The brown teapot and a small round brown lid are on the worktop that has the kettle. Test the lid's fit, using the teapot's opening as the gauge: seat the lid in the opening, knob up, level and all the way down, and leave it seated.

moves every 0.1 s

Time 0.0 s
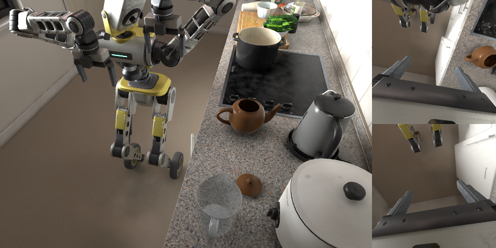C545 R422628432500600500597500475110e358586463 L483607446500600500597500475110e535576490

L500500500500500500460
L504502495499498500460e503503495
L510505487498495500460e507506492
L516509478498492499478e507507492
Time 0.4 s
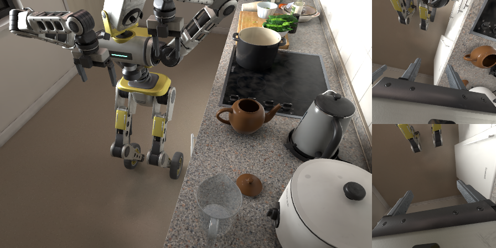C545 R422628432500600500597500475110e358586463 L486608442500600498598499480050e536577488

L521512471497490499500
L525514466496489499500
L529515462495488499500
L530516460495488499500
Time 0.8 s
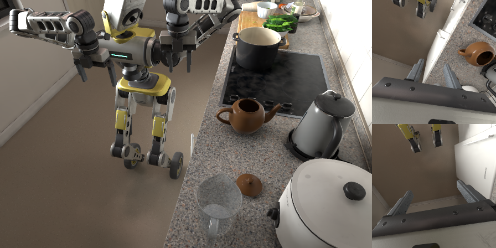C545 R422628432500600500597500475110e358586463 L498615426503600493600497497049e540582483

L530516460496488498500
L530516460496488498500e501504489
L530516460495488499500
L530516460495488499500
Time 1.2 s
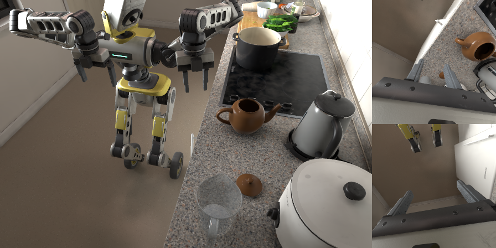C545 R422628432500600500597500475110e358587463 L511622409506599488599496516049e541584478

L530516459495488499500
L530516459495488498500
L530516460495488498500e499506479
L530517460495488499500
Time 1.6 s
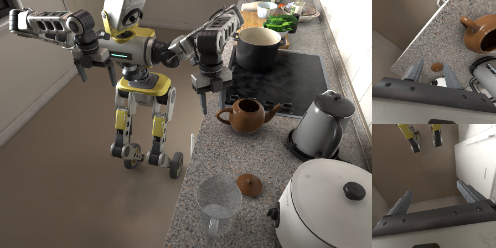C545 R422628432500600500597500475110e358586463 L525629391511598483594495534049e541587469

L530519460495488499500
L529521461495488499500
L528521462495488499500
L528524463495488499500
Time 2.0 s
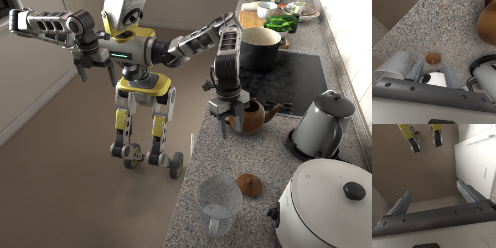C545 R422628432500600500597500475110e358586463 L538639375516597480586497551049e539590459

L527526464495488498500
L526530466495488498500
L524533469495488499500
L519533475495489499500
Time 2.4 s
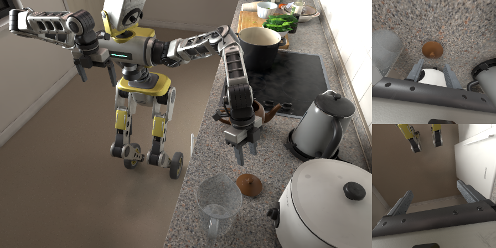C545 R422628432500600500597500475110e358586463 L550653361522595477575498566049e534596447

L514531481496491499500
L509525487497495500500
L505519492
L502511497
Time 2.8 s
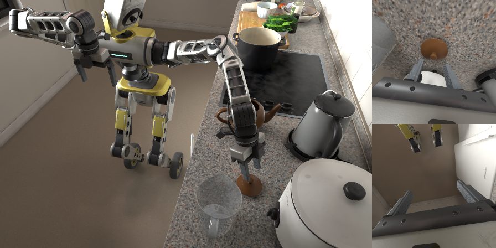C545 R422628432500600500597500475110e358586463 L554663356524594476570500571049e533602441

L500504499500500500500
hold
hold
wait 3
L501511498
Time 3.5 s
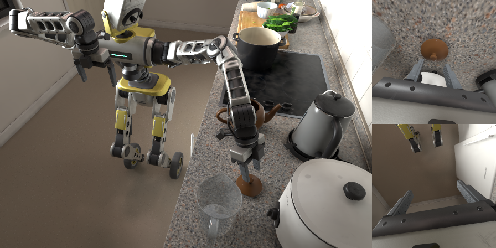C545 R422628432500600500597500475110e358586463 L553664356524594476570500571049e532602440

L502520496500500500488
L502519497
L501512498
hold
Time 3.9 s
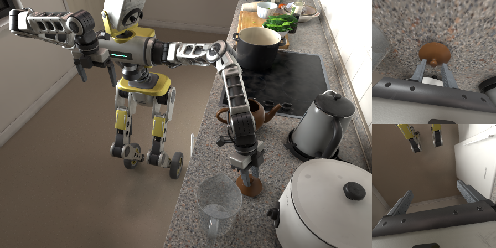C545 R422628432500600500597500475110e358586463 L554670355524594476570500571037e532605438

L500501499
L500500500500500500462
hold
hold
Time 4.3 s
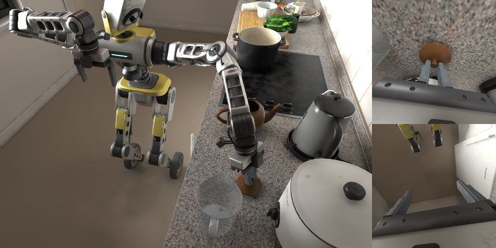C545 R422628432500600500597500475110e358586463 L554671355524594476570500571018e532605438

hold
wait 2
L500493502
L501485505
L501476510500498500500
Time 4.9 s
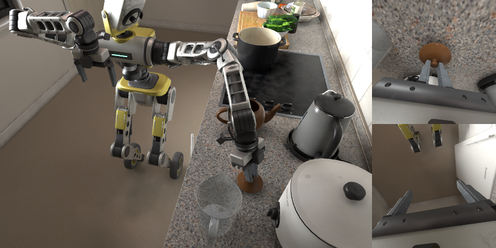C545 R422628432500600500597500475110e358586463 L554667356524594476570500571019e533604440

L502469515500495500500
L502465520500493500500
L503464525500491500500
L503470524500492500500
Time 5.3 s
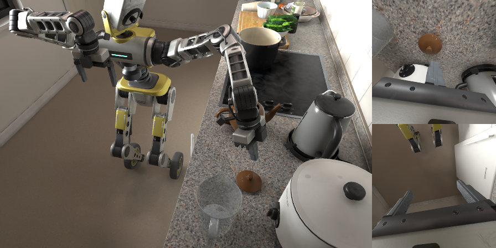C545 R422628432500600500597500475110e358586463 L555651366527594478561501579000e536596448

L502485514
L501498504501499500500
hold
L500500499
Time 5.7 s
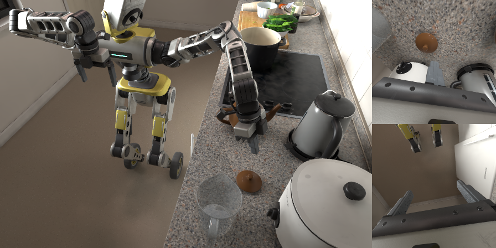C545 R422628432500600500597500475110e358586463 L556650368527594479560500580000e537594451

hold
hold
L500501499500500500540
L499506496500500500540
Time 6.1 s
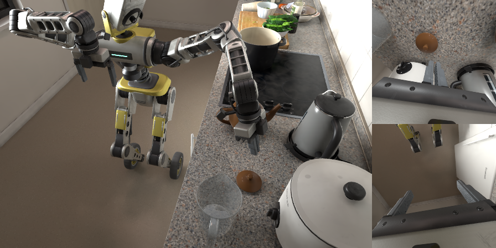C545 R422628432500600500597500475110e358586463 L556650367527594479560500580021e537594451

L497513492500500500540
L495520487500500500514
L495524485
L497528486
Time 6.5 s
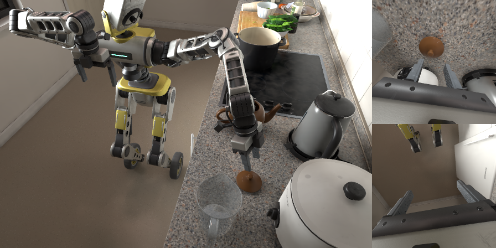C545 R422628432500600500597500475110e358586463 L554659362527594480560500580050e534597445

L500530487
L502526491
L502520495500500500488
L502513497
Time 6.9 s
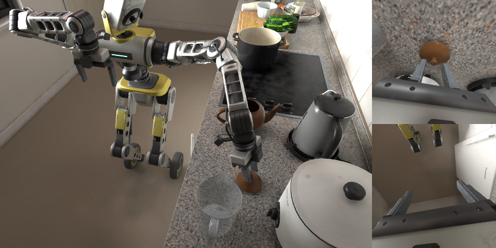C545 R422628432500600500597500475110e358586463 L555670358527594480560500580038e532603440

L502508498
L501504499
hold
hold
L500500500500500500462
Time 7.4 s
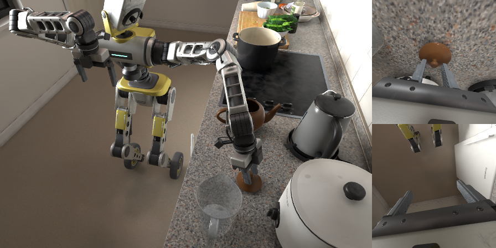C545 R422628432500600500597500475110e358586463 L555671358527594480560500580038e532604439

hold
hold
hold
hold
hold
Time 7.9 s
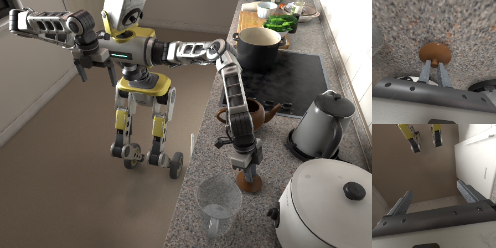C545 R422628432500600500597500475110e358586463 L555671358527594480560500580018e532604439

L500492503
L501482507
L501472511500498500500
L502466516500496500500
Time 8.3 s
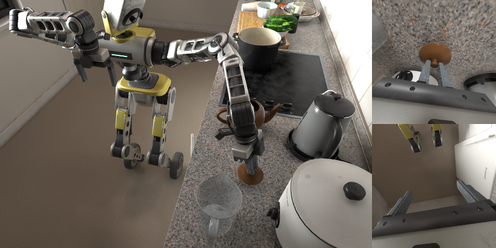C545 R422628432500600500597500475110e358586463 L555662362528594480558500581018e534600443

L502461523500495500500
L503459529500493500500
L504461535500492500500
L505466540501493500500
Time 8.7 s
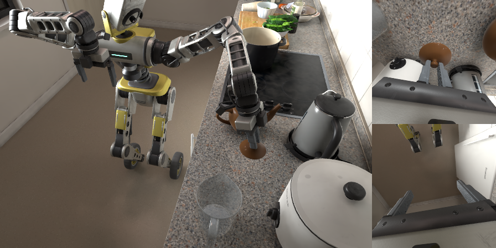C545 R422628432500600500597500475110e358586463 L556647373529594482551501586018e538592455

L506472544501493500500
L506477547501492500500
L506483550501492500500
L506487551501492500500
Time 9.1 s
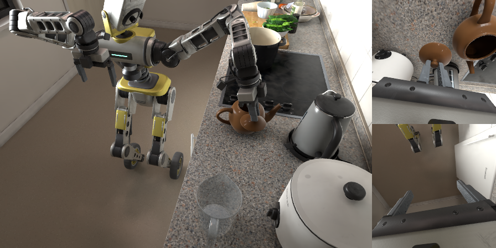C545 R422628432500600500597500475110e358586463 L559636396531594486540501592018e544588474

L505492546501492500500
L504496538501493500500
L503498528501494500500
L503499519501495500500
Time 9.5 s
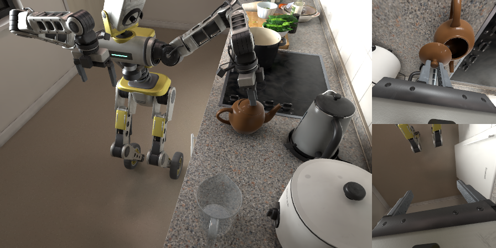C545 R422628432500600500597500475110e358586463 L561634412532594489530500595018e546588488

L502500509
hold
hold
hold
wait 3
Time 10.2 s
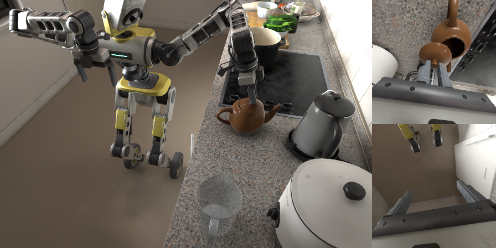C545 R422628432500600500597500475110e358586463 L561634413532594490529500596018e546587490

L500501505
L501502511
L502502515
L503503517
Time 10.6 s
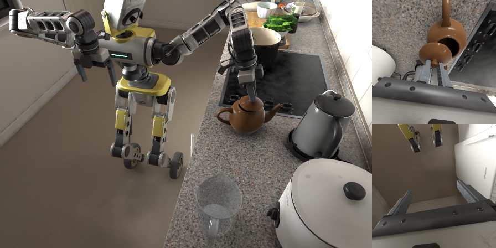C545 R422628432500600500597500475110e358586463 L562635418532594490529500596018e546588494

L503505517
L503506516e502506516
L502506512e505510512
L501507508e506510508
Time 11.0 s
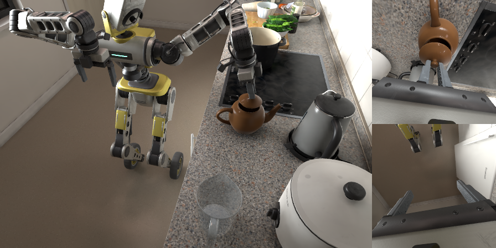C545 R422628432500600500597500475110e358586463 L563638424532594490529500596018e547591501

L500508504e504506504
L500508501
L500508500
L500508500
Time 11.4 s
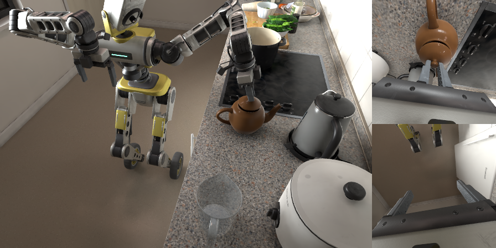C545 R422628432500600500597500475110e358586463 L563642425532594490529500596018e548593502

L500507500
L500506500
L500505500
L500504500
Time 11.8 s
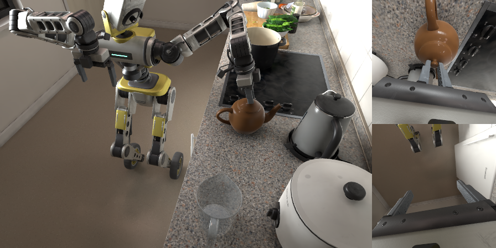C545 R422628432500600500597500475110e358586463 L563644425532594490529500596018e549593502

hold
L499502500
hold
hold
L500500500
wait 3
L500500500500500500526
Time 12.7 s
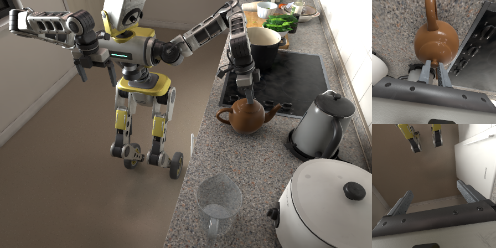C545 R422628432500600500597500475110e358586463 L563644425532594490529500596018e549593502

hold
hold
hold
L500497500500500500506
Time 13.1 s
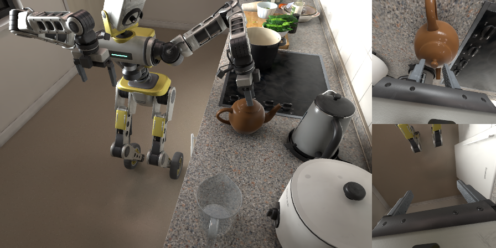C545 R422628432500600500597500475110e358586463 L563644425532594490529500596051e549593502

L497490500
L494481502
L490473506
L486471509
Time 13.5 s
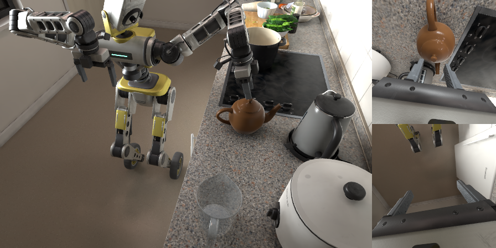C545 R422628432500600500597500475110e358586463 L559635426532594490529500596050e547591503

L483475514e497498509
L482482516e501505510
L484489515e500504509
L488494511e498501508
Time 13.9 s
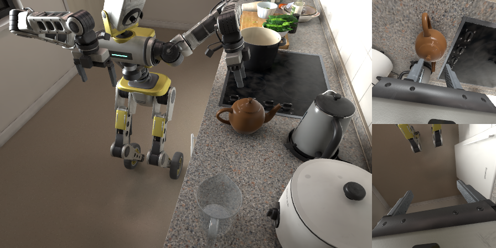C545 R422628432500600500597500475110e358586463 L552628432532594490529500596050e546591507

L495497505
L499499501
hold
hold
